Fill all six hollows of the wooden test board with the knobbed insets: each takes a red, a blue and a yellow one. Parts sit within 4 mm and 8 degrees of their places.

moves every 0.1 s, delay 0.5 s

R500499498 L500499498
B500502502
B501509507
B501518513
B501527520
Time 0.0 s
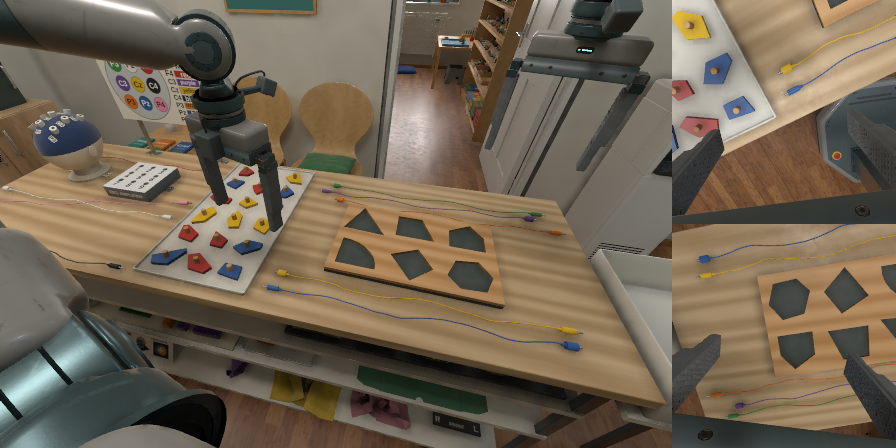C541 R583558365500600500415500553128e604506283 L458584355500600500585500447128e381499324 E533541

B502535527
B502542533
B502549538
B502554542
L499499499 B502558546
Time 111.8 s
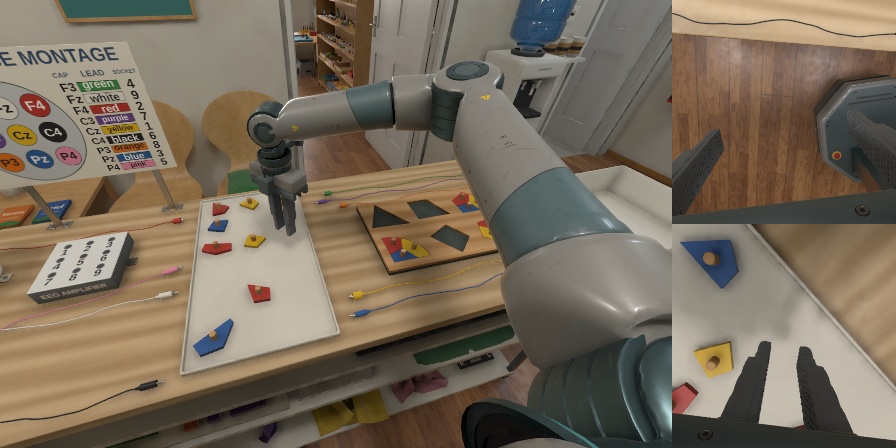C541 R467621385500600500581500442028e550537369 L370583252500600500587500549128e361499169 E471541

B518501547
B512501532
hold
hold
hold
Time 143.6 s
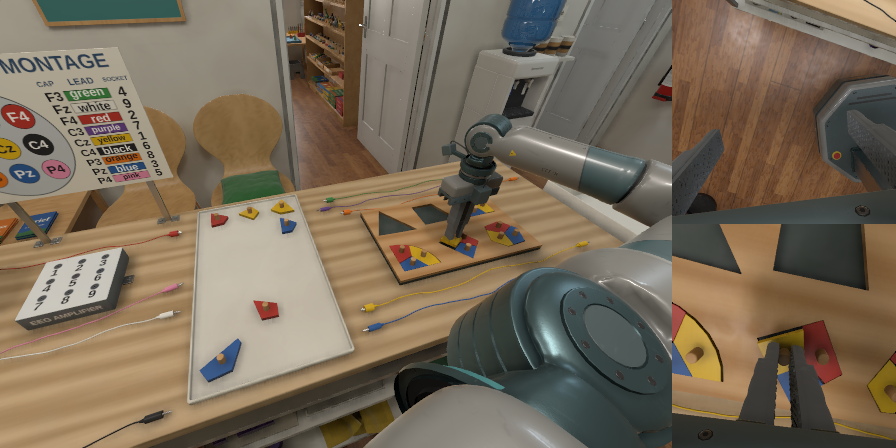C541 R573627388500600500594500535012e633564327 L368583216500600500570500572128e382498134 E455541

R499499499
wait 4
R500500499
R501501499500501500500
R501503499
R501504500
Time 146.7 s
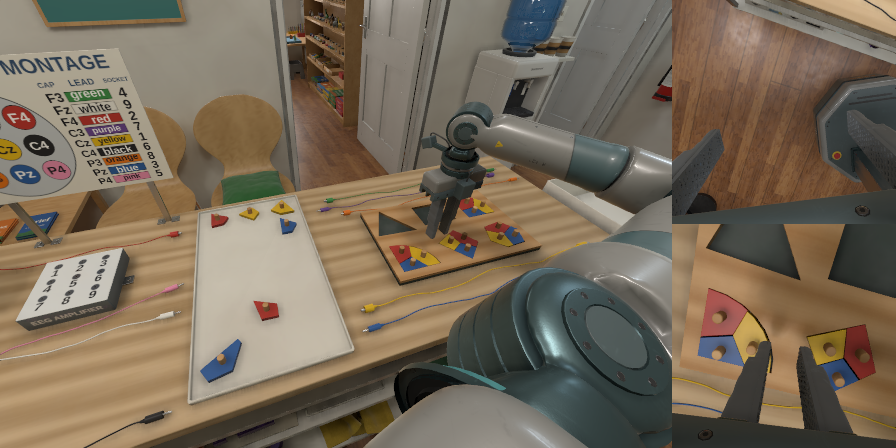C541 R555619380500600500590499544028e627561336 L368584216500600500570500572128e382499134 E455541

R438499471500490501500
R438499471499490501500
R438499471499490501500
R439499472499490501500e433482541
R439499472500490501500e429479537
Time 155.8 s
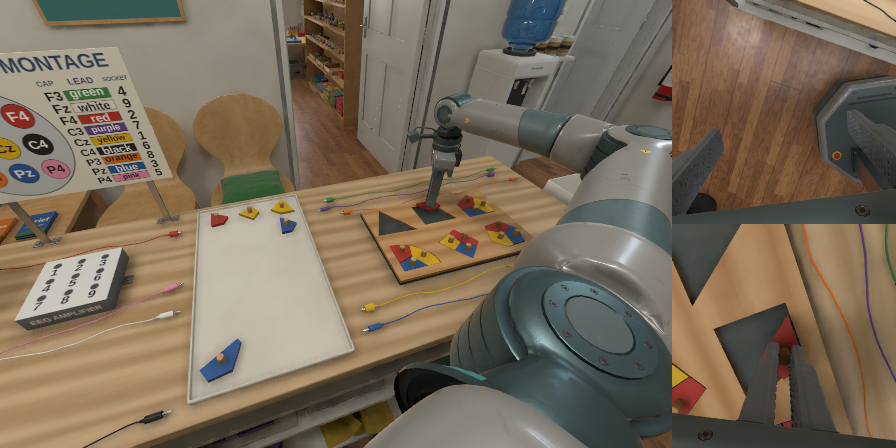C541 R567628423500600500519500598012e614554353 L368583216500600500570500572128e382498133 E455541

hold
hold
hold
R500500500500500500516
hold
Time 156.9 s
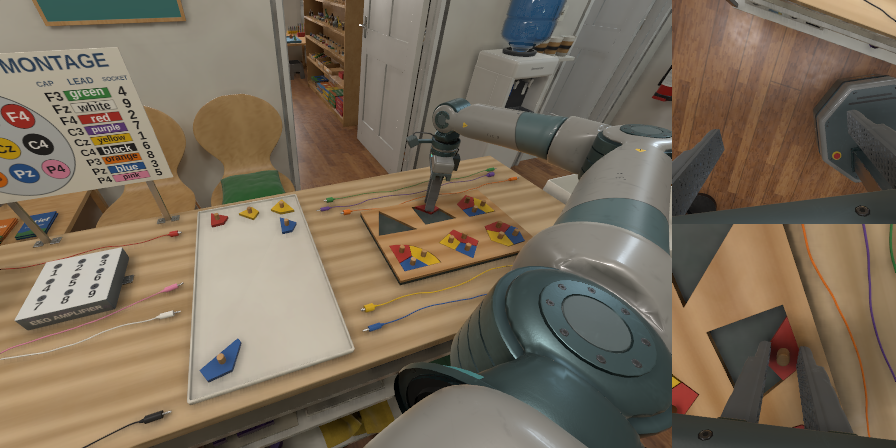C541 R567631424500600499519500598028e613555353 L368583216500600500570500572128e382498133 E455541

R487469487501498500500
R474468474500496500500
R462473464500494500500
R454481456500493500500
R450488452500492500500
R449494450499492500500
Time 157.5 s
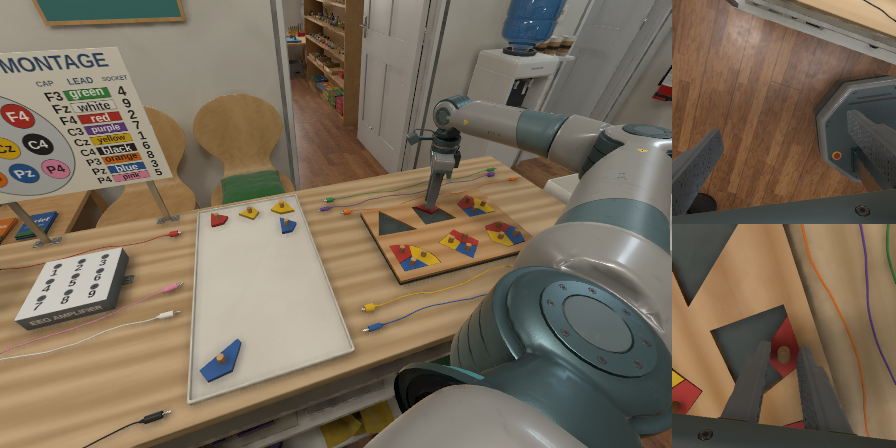C541 R566627423500600500518500598028e614554352 L368583216500600500570500572128e382498133 E455541

R448497449499492501500
R447499449499492501500
R447499449499492501500
R447500449499492501500
R447500449499492501500
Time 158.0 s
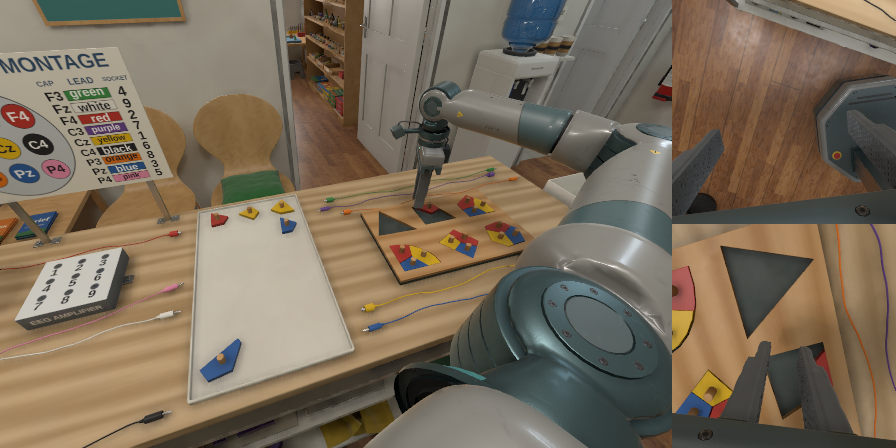C541 R548618406501600501508499600028e614554352 L368583216500600500570500572128e382498134 E455541

R447500449499492500500e467495526
R447500449499492500500e462493529 Le499498501
R448500449499492500500e456490529
R448499450499492501500e451491530
R448498450499492501500
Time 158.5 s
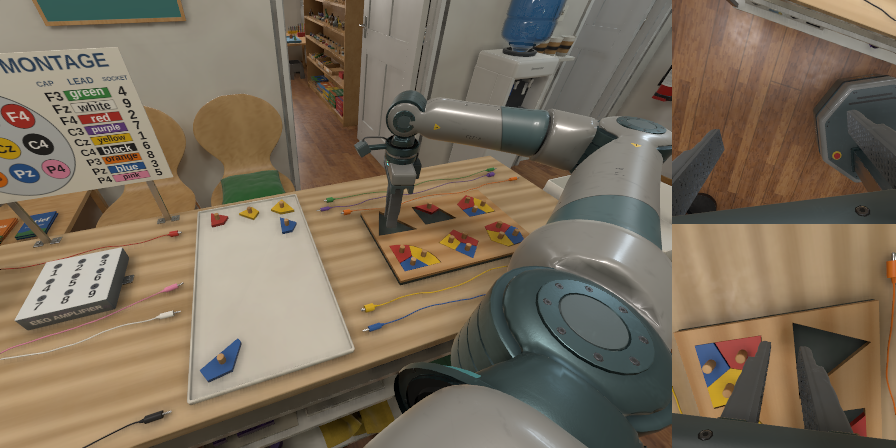C541 R528617387500600501498499600028e607553359 L368583216500600500570500572128e382498134 E455541

R448499450499491501500
R448500450499491500500
R448500450499492500500
R448499450499492500500e421490522
R449499450499492501500
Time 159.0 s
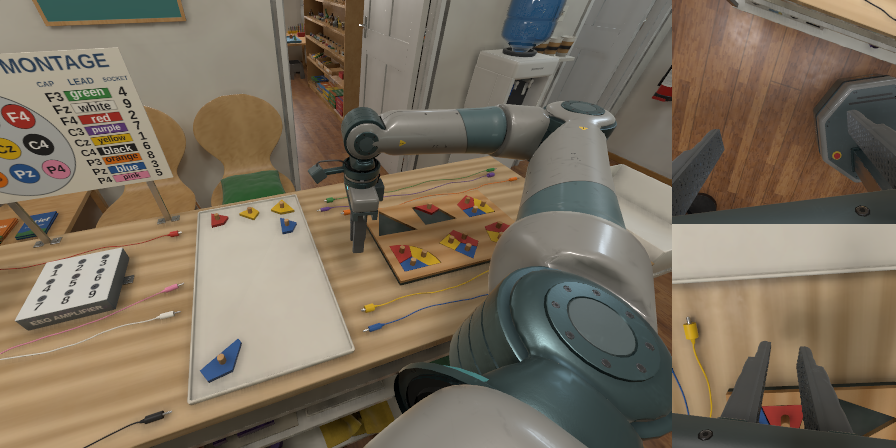C541 R506617366500600501486499599028e588549371 L368583216500600500570500572128e382498134 E455541

R449499450499492501500
R449499450499492501500
R448500450500492501500
R448502450500492501500e411496494
R449504451500492501500e416498490
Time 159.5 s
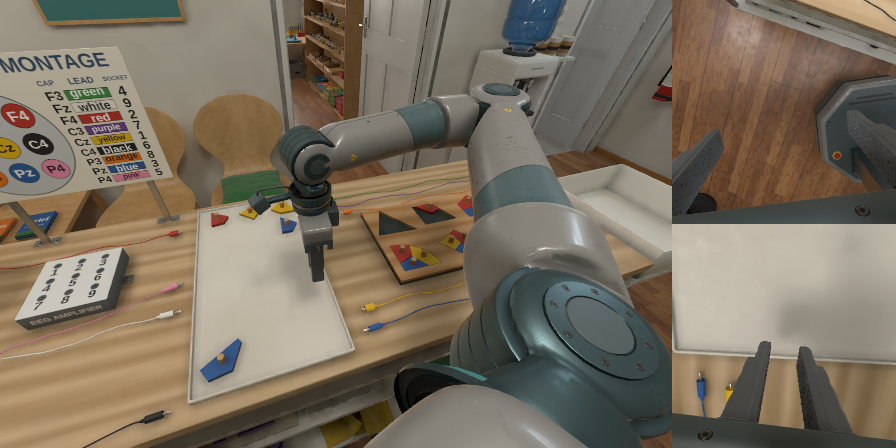C541 R485617345501600500474500597028e557546381 L369583216500600500570500572128e383498133 E455541

R452507453499493501500e421501484
R460512460499495500500
R469516468499497501500
R481516480
R491514490500499501500
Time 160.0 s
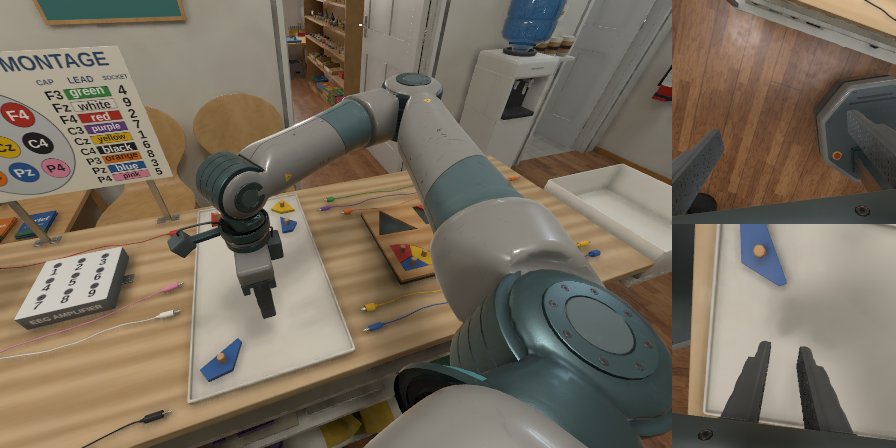C541 R461618322500600501462499592028e520544381 L369583215500600500570500572128e383498133 E455541

R497509497
hold
hold
hold
hold
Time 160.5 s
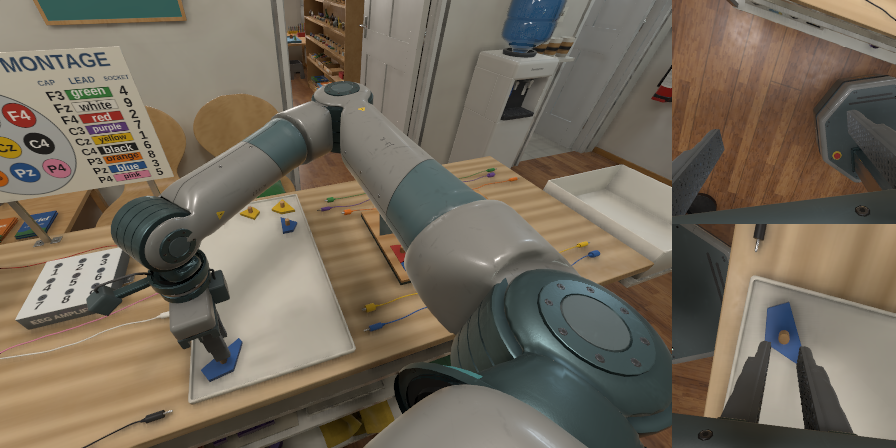C541 R449623310500600500458500591028e501548376 L369583216500600500570500572128e383498134 E455541

hold
R502499500
R503499501
hold
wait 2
R501507500
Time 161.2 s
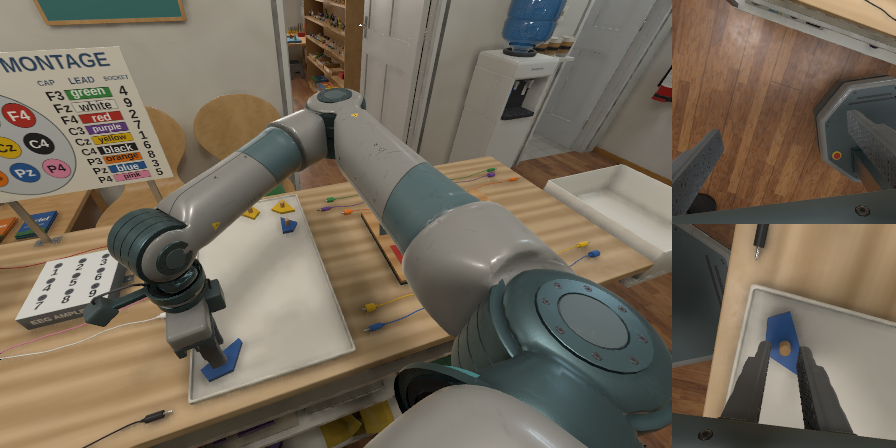C541 R448625309500600500457500590028e500549376 L369583215500600500570500572128e383498133 E455541

R501513501
R501518501
R501516501
R501513500
R501508499
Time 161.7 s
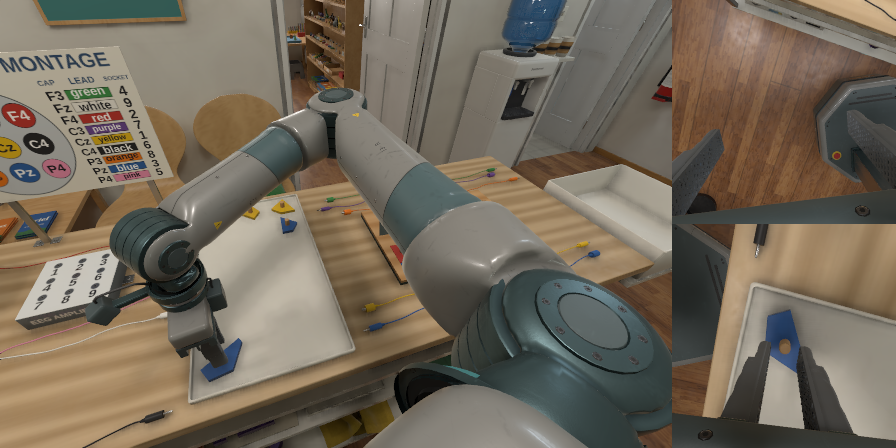C541 R448626310500600500457500590028e500549376 L369583215500600500570500572128e383498133 E455541

hold
hold
hold
R501499500500500500479
hold
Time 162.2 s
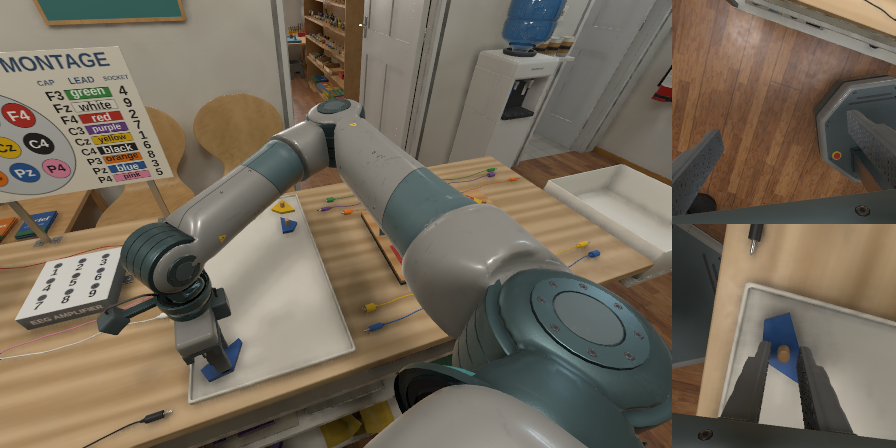C541 R448632310500600500457500590028e500554376 L369583215500600500570500572128e383498133 E455541

hold
hold
hold
R501494500
R502488501
R506477505500499500500
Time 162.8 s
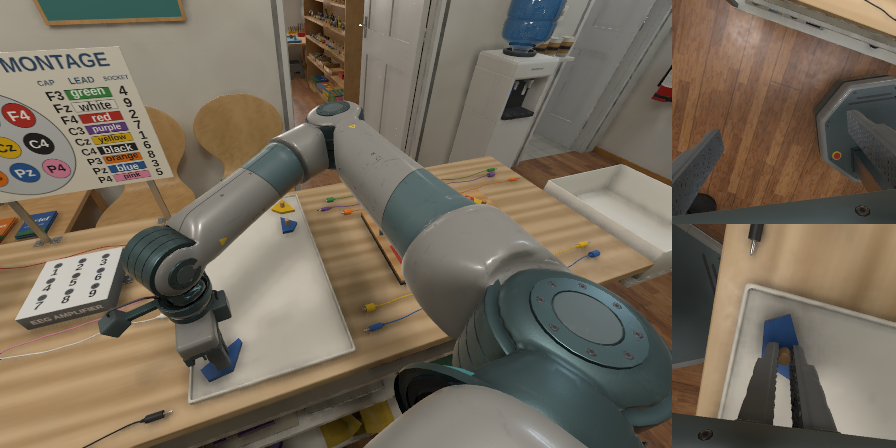C541 R448632310500600500457500590012e500554376 L369583215500600500570500572128e383498133 E455541

R513469511500497500500
R525467521500494500500e538476512
R537471532500491500500e558479516
R546479539500488500500e571486516
R550486543500487500500e578495513
R551492545500487499500e581500509
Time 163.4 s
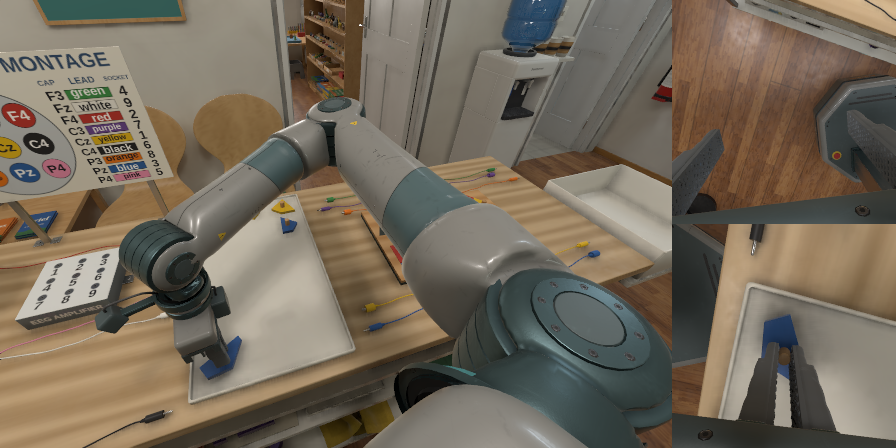C541 R450626311500600500456500590012e503550377 L369583215500600500570500572128e383498133 E455541

R551496546500487499500e581504503
R551499546500487499500e582505498
R552499546501487500500e582505492
R553499545501487500500e581506487
R553499544501487500500e577506482
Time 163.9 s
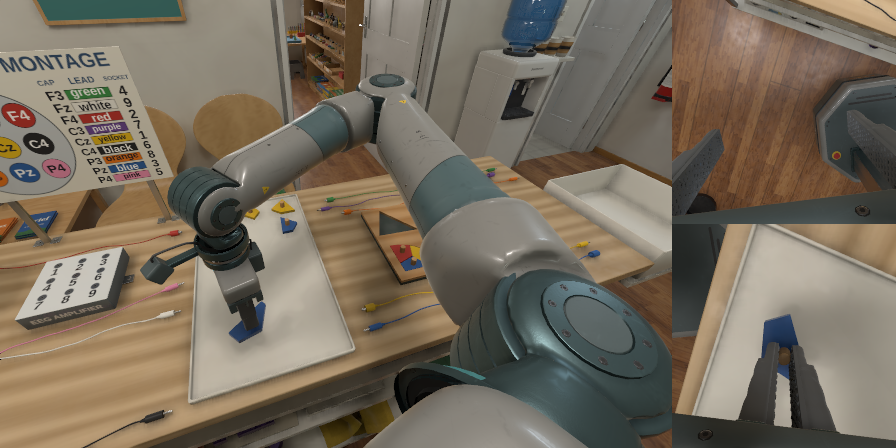C541 R465618325499600500444500583012e531545383 L369583215500600500570500572128e383498133 E455541

R553500543500487499500
R552500544500487499500
R552499544500487499500
R552499545501487500500
R552499544501487500500
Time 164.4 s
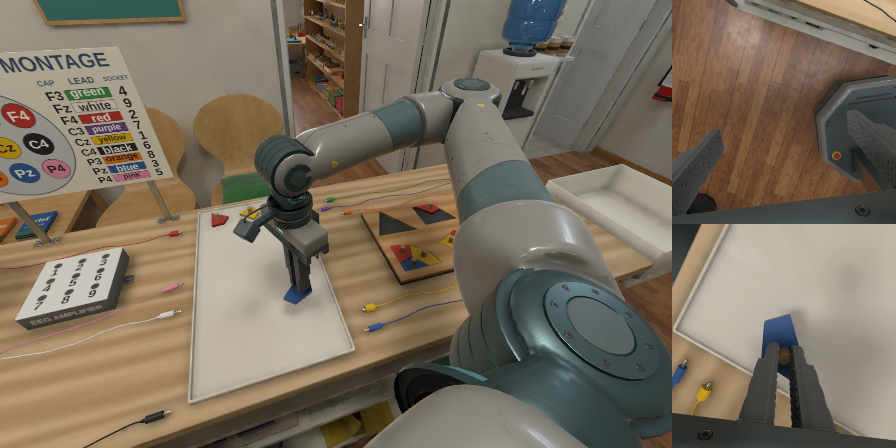C541 R485618345499600500429500570012e566547380 L369583215500600500570500572128e383499133 E455541

R552500544501487499500
R552499545501487499500
R551499545501487499500
R552499545501487500500
R552499544501487500500
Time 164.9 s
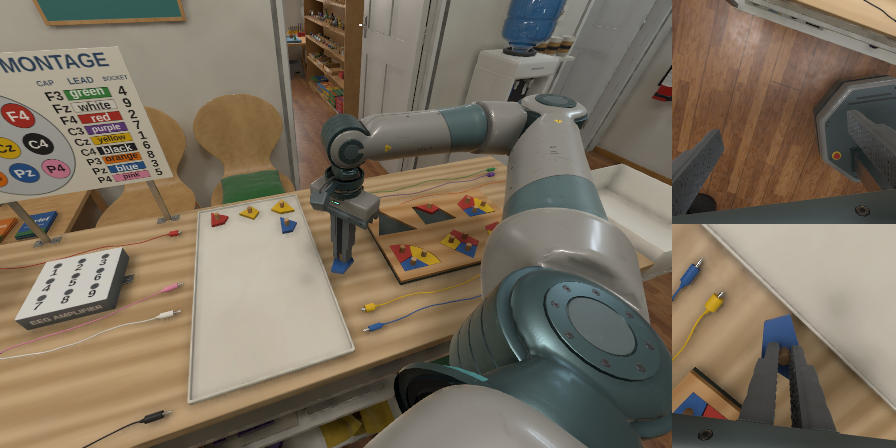C541 R507618364499600499417500556012e594551368 L368583216500600500570500572128e383498133 E455541

R552499544501487500500
R552499545501487499500
R551500545501487499500
R551502545501487499500e510504490 Le500498501
R550506544501488499500e507505492
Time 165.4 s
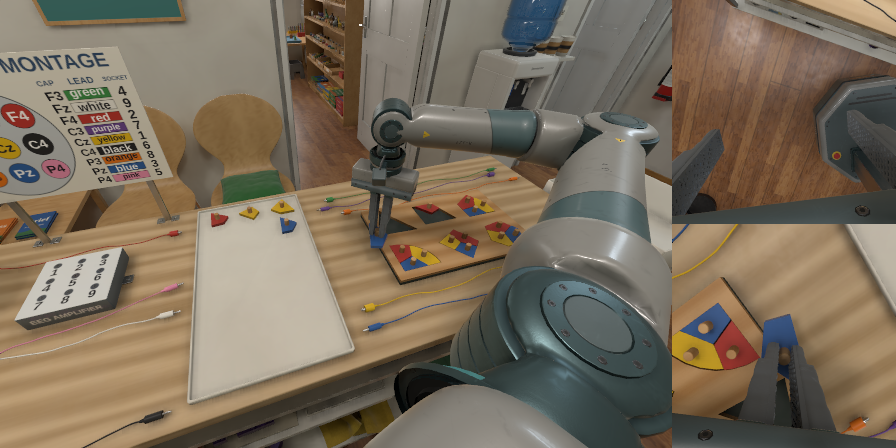C541 R528618383500600499408500539012e610553356 L368583216500600500570500572128e382498133 E455541

R547510541501489500500
R539516534501492500500
R529519525501495499500
R517519515501497499500
R508515507
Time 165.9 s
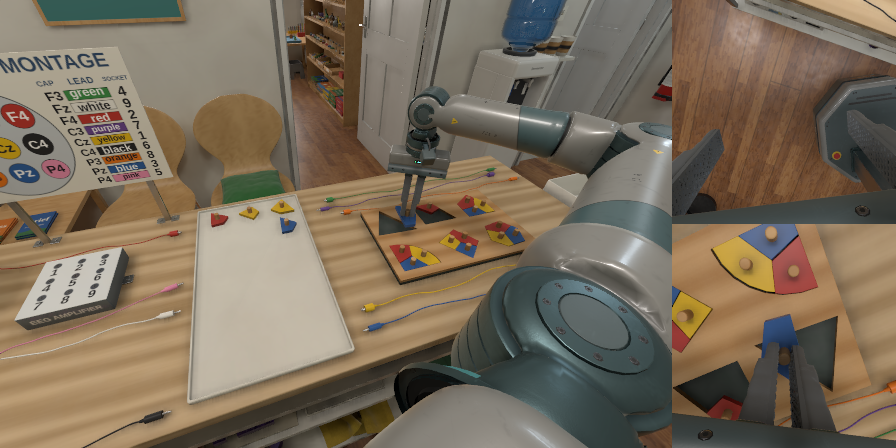C541 R549618403500600499402500521012e616554350 L368583216500600500570500572128e382498134 E455541

R503509502
R501503500501500500500
R500500499
hold
hold
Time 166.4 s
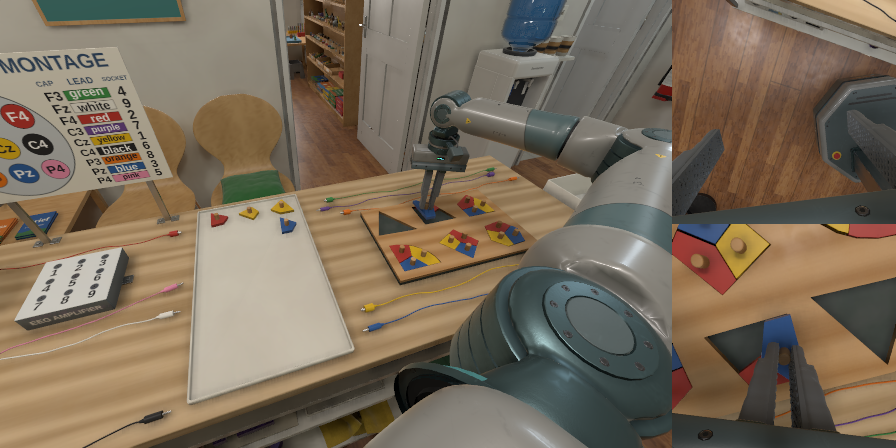C541 R562626415500600499401500512012e616555350 L368583216500600500570500572128e382498134 E455541

hold
hold
R499499498
R498499497
hold
